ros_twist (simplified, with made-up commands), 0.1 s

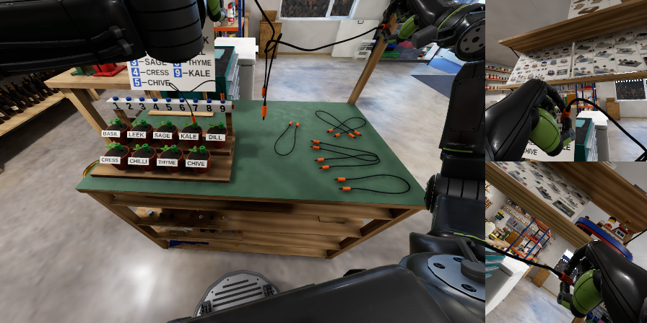R 562 -498 412, 84 -6 -54, 54 2 84, 3, tips 16 32 108, 19 55 107, 7 45 63, -10 43 56, -22 42 51. L 544 -64 469, 77 -48 -42, -59 -29 -75, 1, tips 18 -34 106, 18 -56 108, 6 -45 63, -10 -42 56, -22 -41 51. Base. Camera 100 -19 492, 65 -14 -74, -21 -98 0

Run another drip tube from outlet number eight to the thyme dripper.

right_twist: {linear: {x: -0.011, y: -0.045, z: -0.070}, angular: {x: 0.01, y: 0.13, z: 0.01}}
right_gripper: {position: 0.000}
right_thumb: {thumb_x: -0.003, thumb_y: 0.005, thumb_z: -0.010}
right_index: {index_x: 0.000, index_y: 0.000, index_z: 0.000}
right_middle: {middle_x: 0.000, middle_y: 0.000, middle_z: 0.000}
right_ring: {ring_x: 0.000, ring_y: 0.000, ring_z: 0.000}
right_little: {little_x: 0.000, little_y: 0.000, little_z: 0.000}
left_twist: {linear: {x: 0.005, y: 0.017, z: 0.069}, angular: {x: 0.11, y: -0.36, z: -0.08}}
left_gripper: {position: 0.000}
left_thumb: {thumb_x: 0.000, thumb_y: 0.000, thumb_z: 0.000}
left_index: {index_x: 0.000, index_y: 0.000, index_z: 0.000}
left_middle: {middle_x: 0.000, middle_y: 0.000, middle_z: 0.000}
left_ring: {ring_x: 0.000, ring_y: 0.000, ring_z: 0.000}
left_little: {little_x: 0.000, little_y: 0.000, little_z: 0.000}
cmd_vel: {linear: {x: 0.000, y: 0.000}, angular: {z: 0.00}}
